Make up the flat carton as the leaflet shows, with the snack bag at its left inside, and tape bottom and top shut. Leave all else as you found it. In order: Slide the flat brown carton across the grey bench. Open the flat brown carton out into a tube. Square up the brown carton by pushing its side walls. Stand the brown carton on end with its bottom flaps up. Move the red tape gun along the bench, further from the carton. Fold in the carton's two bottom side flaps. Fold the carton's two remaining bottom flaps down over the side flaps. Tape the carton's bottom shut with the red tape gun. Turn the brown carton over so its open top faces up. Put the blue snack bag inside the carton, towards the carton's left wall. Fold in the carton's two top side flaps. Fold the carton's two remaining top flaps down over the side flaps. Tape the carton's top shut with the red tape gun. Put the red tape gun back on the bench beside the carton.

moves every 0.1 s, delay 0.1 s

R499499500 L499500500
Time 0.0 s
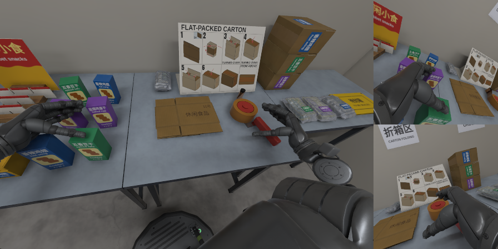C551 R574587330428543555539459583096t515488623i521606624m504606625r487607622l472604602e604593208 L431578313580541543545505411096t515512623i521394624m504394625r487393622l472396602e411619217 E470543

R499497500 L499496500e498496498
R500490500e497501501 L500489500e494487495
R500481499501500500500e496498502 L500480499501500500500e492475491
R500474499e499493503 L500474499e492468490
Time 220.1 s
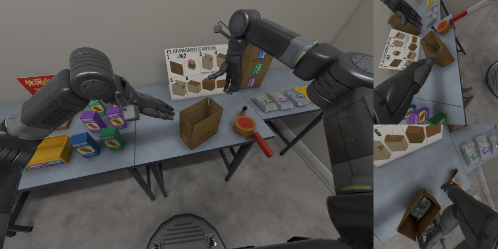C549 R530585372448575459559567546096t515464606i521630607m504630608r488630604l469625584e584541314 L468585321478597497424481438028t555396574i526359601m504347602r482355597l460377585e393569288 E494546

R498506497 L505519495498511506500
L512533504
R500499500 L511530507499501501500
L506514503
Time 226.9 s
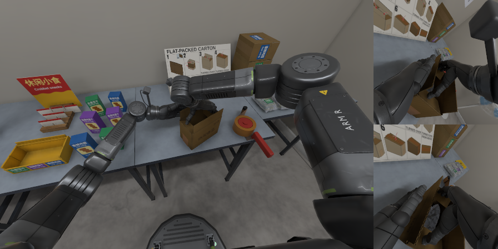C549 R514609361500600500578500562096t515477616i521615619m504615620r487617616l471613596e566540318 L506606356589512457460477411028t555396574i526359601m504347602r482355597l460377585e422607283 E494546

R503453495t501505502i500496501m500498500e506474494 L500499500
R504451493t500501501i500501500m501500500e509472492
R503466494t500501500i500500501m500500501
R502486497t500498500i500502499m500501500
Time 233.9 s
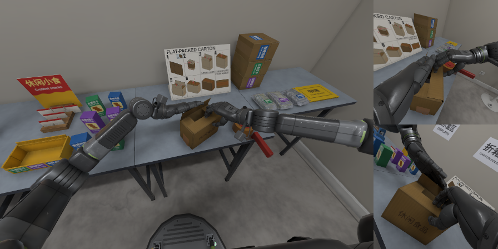C548 R527611355465588533436452560033t515522624i521570625m504569624r487571621l472573609e622558285 L508607344565571475453512413032t555396574i527357597m503342596r483356598l460377585e410600284 E494546

Rt500505500i500498500r500495500l500494500 L487514487517508517500m504509510
Rt500508499i500497499m500499500 L484514488517509518500m504510512
Rm500499500 L483513489516510518500m504511513
Rt500506499i500498500r500498500l500498500 L482512491515510519500m504511512
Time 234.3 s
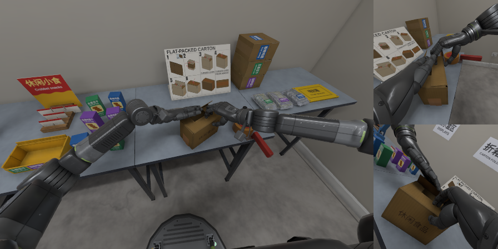C548 R527611355465588533436452560030t515525624i521569625m504571625r487566621l472568609e622558285 L501612341545589489441520422031t555396574i527357597m503343597r482356597l460377585e405597283 E494546

Rt500504499 L482511492515510520500m504512513
Rt500503499 L484510493515509521500m504513513
Rt500502500i500499500m500498500r500499500 L485508495514508522500m504513513
Rt500501500 L487506496512507523500
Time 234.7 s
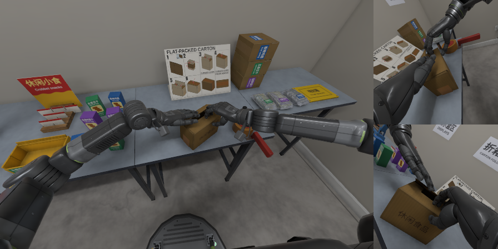C548 R527611356465588533436452560030t515525624i521569625m504571625r487565621l472567609e622558285 L494615340519598506428518433029t555396574i527357597m505346601r482356597l460377585e401592284 E494546

L491503497508504525500m503512512e508480518
Rt501500500i499500500 L498499496502500527500
Ri500501500 L503494496498497527500m501510510
L505492495496495528500m501509508
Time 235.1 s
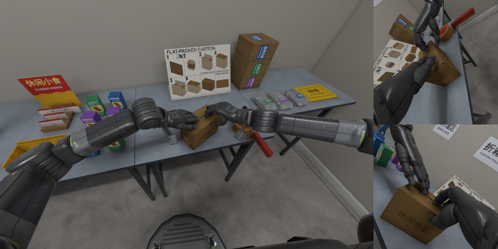C548 R527611356465588533436452560031t515524624i521569625m504571625r487564621l472567609e622558285 L492614340486598513424498435028t555396574i527357597m505349605r482356597l460377585e408584293 E494546

L504492495495494528500m501508507
L504494496495494529500m502507507
L502497497495495525500i500500501m503508508
Rm500498500 L500502498495497517500i500501502
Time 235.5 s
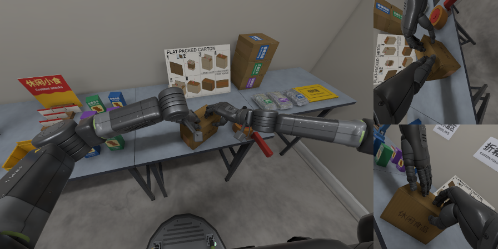C548 R527611356465588533436452560032t516524624i521570625m504572625r487564621l472567609e622558286 L493608338455589509434474429029t555396574i526356596m503348603r482356597l460377585e423574303 E494546

Rt499500500m500498500r500507500l500506500 Li501501502m503508508
hold
Rr500505500 Li503502502m504507508
Li503504504m505507508
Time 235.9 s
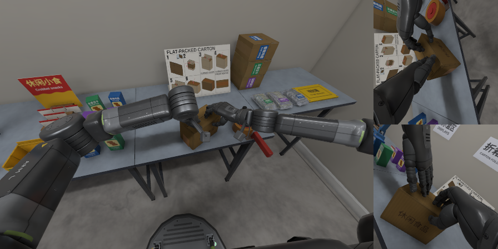C548 R527611356465588533436452560032t515524624i521570625m504571625r487571621l472572609e622558286 L493608338452587509435471429030t555396574i525355596m503347603r482356597l460377585e425573304 E494546

R502496502499497499500 Li503503503m505507507
R506488502499496497500 Li504502501
R516483498499500489500t500499500m500499500 Li504502502
R526484490499506479500e504460490 Lm505506506e507499502
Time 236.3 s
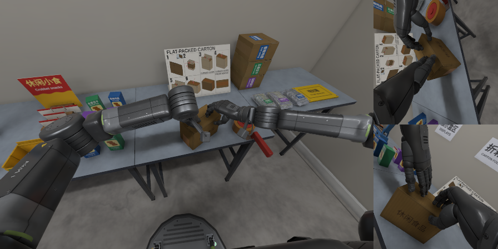C548 R530608356470590532432456559031t515524624i521570625m504570625r487571621l472573609e622549286 L493608338452587509435472429029t555396574i526356595m504348603r482356597l460377585e425573304 E494546

R533488484498508471500e505471487
R535492482496507469500e504482489 Li503503503m505506506
R535494481492505467500e500487496
R534496481490502467500e496489502 Li503503504
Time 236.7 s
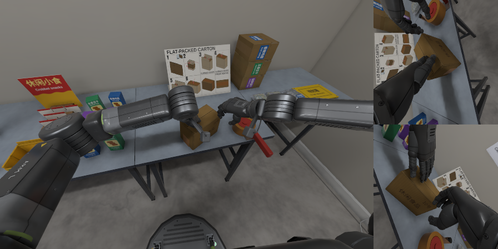C548 R546604349510595529427488567032t515523624i521570625m504570625r487571621l472573609e624540282 L493607338452587509436472429030t555396574i526356595m504348603r482356597l460377585e425572304 E494546

R531497482487499468500e493486507 Lm505506505
R530500483484497470500e489482511 Li504504504m505505505
R529503483482494472500e486486514 Li503504504
R528504484480492473500e488493515 Lm504506506
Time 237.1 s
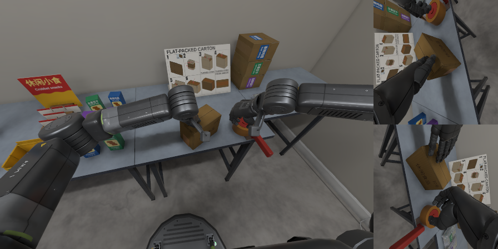C548 R560604341548587512428531562032t515523624i521570625m504570625r487571621l472573609e621534285 L493607338452587509436472429030t555396574i527355595m505347603r482356597l460377585e425573304 E494546

R527506484478490475500 Li503504505m504505505
R525507485477489477500
R523508486476488480500 Li503505506m504505505
R522509486474487483500e488505516
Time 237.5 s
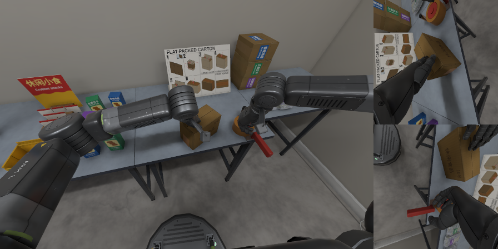C548 R572606334573569497436568536032t515523624i521570625m504570625r487571621l472573609e615533291 L493608338452587509436472429030t555396574i527356596m505348603r482356597l460377585e425573304 E494546

R521510486473486485500e490510515
R520510486473485487500e488507515
R519509487473485489500
R518509488473486490500
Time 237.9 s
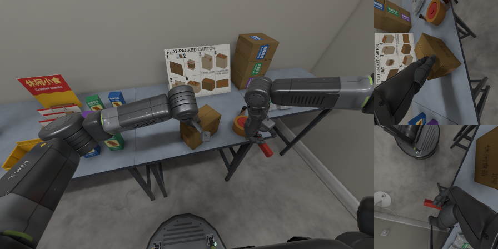C548 R581610328585551491448585495032t515523624i521570625m504570625r487571621l472573609e611536297 L493608338452587509436472429029t555396574i527356596m505348603r482356597l460377585e425573304 E494546

R512506492481491494500
hold
Lm503504505
hold
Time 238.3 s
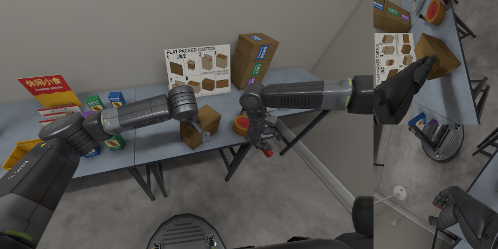C548 R584611326589545490454585476032t515523624i521570625m504570625r487571621l472573609e609537299 L493608338452587509436472429029t555396574i527356596m505348603r482356597l460377585e425573304 E494546

hold
Li504505505m503503504
R499500501
R499501502 Li504506505m503503503
Li504506506
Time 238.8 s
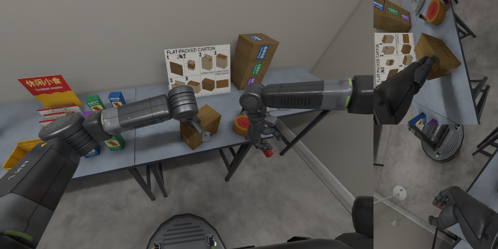C548 R584611326589545490454585476032t515523624i521570625m504570625r487571621l472573609e609537299 L493608338452587509436472429030t555396574i527356596m505347604r482356597l460377585e425573304 E494546

hold
Li503507507
Lm503501501
Lm503501500
Rt503501500i500504501 Li503507507m503501500
Rt526514498i501519500m500511503r500504501l500501500 Lm503500499
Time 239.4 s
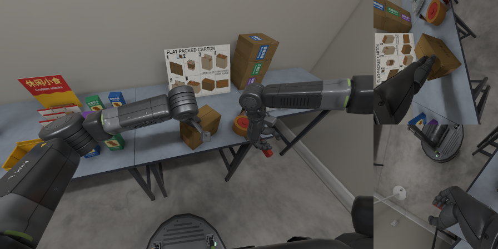C548 R584611326589545490454585476032t515523624i521571626m504570625r487571621l472573609e608537299 L493608338452587509436472429028t555396574i527357596m504349605r482356597l460377585e425573304 E494546

Rt547534487i503542494m499539502r499517502l498508499 Li504507508m503500499
Rt548552470i505560478m500560493r497550494l493524495 Lm503500498
Rt523560458i505553471m500565477r496563480l490538486 Lm503499497
Rt494552460i503527481m501544475r497546480l491539479 Li504507507m503498496
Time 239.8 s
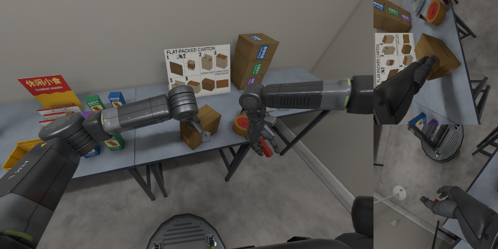C548 R584611326589545490454585477043t571573597i526632608m504631620r484618617l465597605e608537299 L493608338452587509436472429029t555396574i527356597m504348605r482356597l460377585e425573304 E494546

Rt490528477i501511490 Lm503497495
Rt490511491i500501500m500502498r499509492l499507494 Lm503497493
Rt498501500i499486510m500490508r500502498l500499500 L496509499m503496492
Rt501498503i497460515m500467516r501485509l502491506 Lm503496492
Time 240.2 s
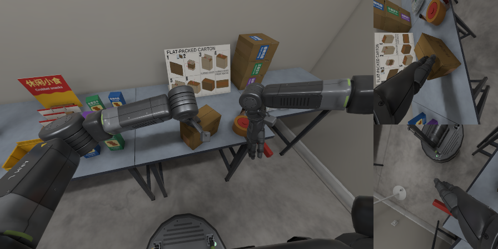C548 R584611326589545490454585477026t560602574i526638603m504647608r483641601l461619590e608537299 L493608338452587509436472429031t555396574i527355596m505346599r482356597l460377585e425573304 E494546

Rt504495505i497450507m501448509r503458513l504475510 Lm503498495
Rt501496504i498459496m501448497r503447504l506460504 Lm502500499
Rt501498502i499477491r502460495l505464497 Li504509509m502501501
Rt503497501r501480493l503478494 Lm502501503
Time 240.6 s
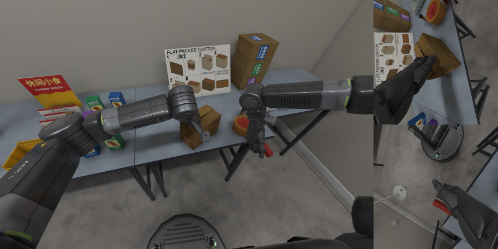C548 R584611326589545490454585477000t562598579i523584607m505588613r486587610l467579597e608537299 L493608338452587508436472429032t555396574i527355595m505343595r482356597l460377585e425573304 E494546

Rt503498501m500496498r501493497 Li504509510
Rr500496498l501496497 Lm502502504
Rl501497497 Li504510510m502502504
R501508503500499499500r500499499 Li504508508m502503504
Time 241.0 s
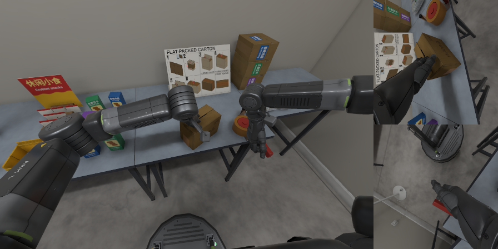C548 R584611326589545490454585477000t565596580i523581605m505584611r486579606l469569592e608537299 L493608338452587509436472429032t555396574i527356596m505343597r482356597l460377585e425573304 E494546

R506527507500497499500 Lm501503504
R509544510500496500500e499528506 Li504509509m501504505
R511551511500496500500e499533506 Lm501505506
R510548509500497500500e499534504 Li504510509m501505507
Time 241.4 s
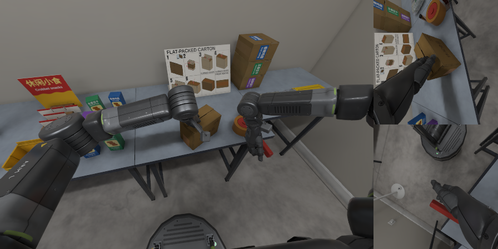C548 R588626329589545493455586475000t565596580i523581605m505584611r487579606l469568591e607546302 L493607338452587509435472429031t555396574i526356596m505344598r482356597l460377585e425573304 E494546

R507543506e498530503
R507533504e500521500
R513520503e502510498 Li505510509
R520507505 Li505509509m500504505
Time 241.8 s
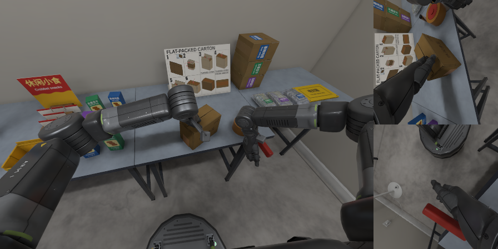C548 R592640332589544494456586474000t565596580i523581605m505584611r487579606l469568591e607555302 L493607338452588509435472429030t555396574i526357596m505345600r482356597l460377585e424573304 E494546

R524500505
R523497505
R517494504 Li505510510m500505505
R510493503
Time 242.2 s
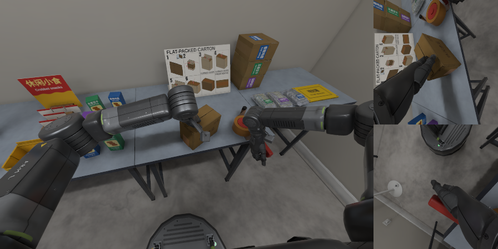C548 R601640334589545494455586474000t565596580i523581605m505584611r487579606l469568591e610555299 L493608338452587509435472429030t555396574i526357597m505345600r482356597l460377585e424573304 E494546

R504495502
Lm500505505
R499499500 Li506510510
Lm500505506
Lm501505506
hold
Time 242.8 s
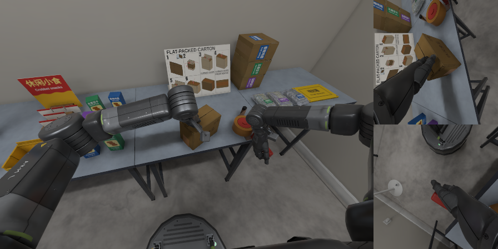C548 R602639334589545495456586474000t565596580i523581605m505584611r487579606l469568591e611554299 L493608338452588509435472429030t555396574i526357597m504347602r482356597l460377585e424573304 E494546

Ri500487493m500486492r501486492l501489493
hold
Ri499488492m500487491r501487492l501490493
Ri500501501m500489490r500490490l500503503
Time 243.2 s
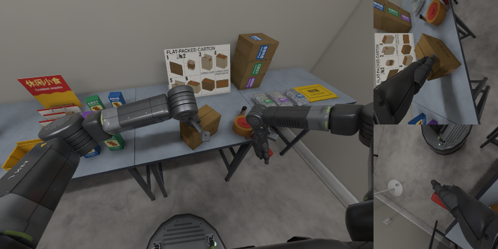C548 R602639334589545495456586474000t565596580i523569599m505571604r488566599l470559585e611554299 L493607338452588509435472429029t555396574i526357597m504347602r482356597l460377585e424573304 E494546

Rm500490490r500491490
Rm500491489r500492489 Lm501504505
Rm500493489r500494489 Li506510509
Rm500493489r500494489
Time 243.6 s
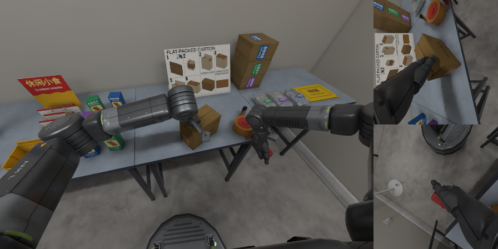C548 R602639334589545495456586474000t565596580i523572601m505559591r488555586l470562588e611554299 L493607338452588509435472429029t555396574i526357597m504347602r482356597l460377585e424573304 E494546

Ri500497498m500500499r500499499l500498498 Lm501503503
Rm500499499r500500499l500497498 Li506509509
Ri500496497m500499498r500499499l500497498
Ri499496497m500499498r500499498l500497498 Lm500504504
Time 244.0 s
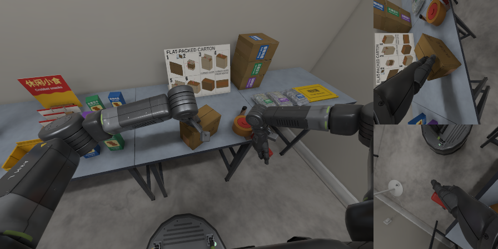C548 R602639334589545494456586474000t565596580i523569599m505556587r488552582l470561587e611554299 L493608338452588509435472429030t555396574i527357597m505347602r482356597l460377585e424573304 E494546

Ri499495496m500498497r500499498l500497498 Li506510509
Ri500495496r500499497l500497498
Rl501497498
Rm500499497
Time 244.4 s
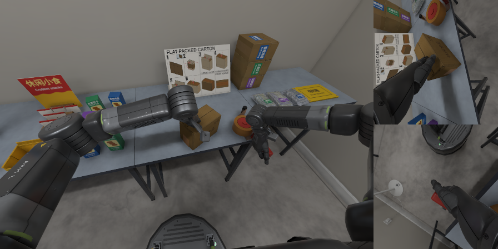C548 R602639334589544494456586474000t565596580i522565596m505554586r488551580l470557584e611554299 L493608338452588509435472429029t555396574i527357597m504347602r482356597l460377585e424573304 E494546

Ri500497497m500499497r500499498
Rl500499499
Rm500499497 Lm501503503
R499497500i500497497m500499497r500499498l500499499 Li507509509
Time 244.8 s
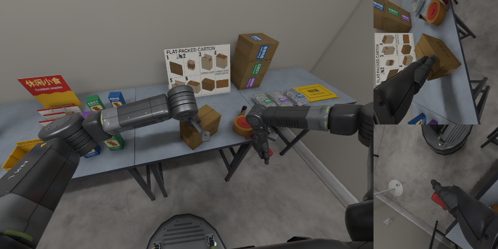C548 R602639334589544494456586474000t565596580i523564596m505553585r488550580l470556583e611554299 L493608338452588509435472429029t555396574i527357597m504347602r482356597l460377585e424573304 E494546

R499489500
R499478500m500499497l500499499
R499472500i500497497m500499497r500499498
R499470500i500497498m500499497
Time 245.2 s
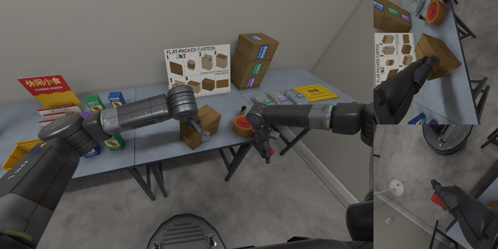C548 R602634334590544494456586473000t565596580i523562595m505551584r488549580l470556582e612552297 L493607338453588509435472429030t555396574i527356597m505347602r482356597l460377585e424573303 E494546

R499480500i500498498m500499497r500499497 Lm500503504
Ri499498498m500499497
Ri499498498m500499497 Li506510509
Ri500498498m500499497r500499497
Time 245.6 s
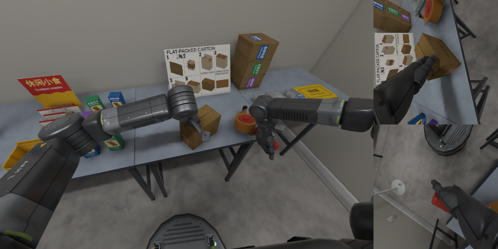C548 R602628334590544494456586473000t565596579i522559592m505549583r488548579l470556582e613550296 L493608338452588509435472429030t555396574i527356597m505346602r482356597l460377585e424573304 E494546

R499498500502500502500i500498498m500499496 Lm500503503
R499498500503500502500i500498497
Ri500498497m500499496r500499497
Ri500498497
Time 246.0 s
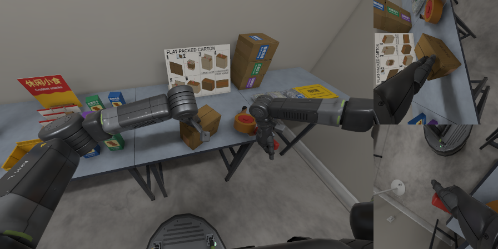C548 R602628334590544494456586473000t565596579i522556591m505547582r488547578l470556582e614550296 L493607338453588509435472429029t555396574i527357597m504347602r482356597l460377585e424573303 E494546

R492491504505503505500i500498497 Li506510510
R478476512511508512500i500498497m500499496e504488495
R465462519516513518500i500498497r500499497
R460456521518515521500i500498497
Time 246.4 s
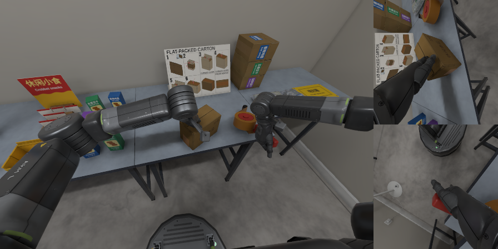C548 R597622337585553492447583484000t565596579i522554589m505545581r488546578l471556582e614546294 L493607338453588509435472429029t555396574i527357597m504347602r482356597l460377585e424573303 E494546

R462457519515516521500m500500496
R463457519513517522500i500498497m500500496 Li505510509
R463459518510518523500
R464460517508518523500i500498497m500500496
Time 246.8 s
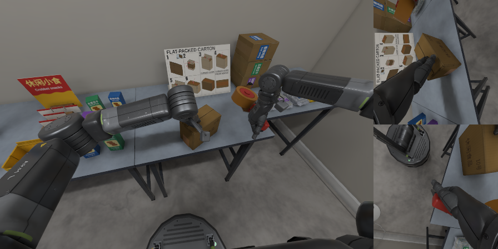C548 R581606344563576486425565512000t565596579i522552588m505545580r488545577l471556582e616542292 L493607338453588509435472429030t555396574i527357597m504347602r482356597l460377585e424573304 E494546

R466461517506518523500r500500497e500491498
R468463516504517523500i500498497e500494499
R469464516503517524500m500500496e499496501
R472467515501517524500i500498497 Li505510510
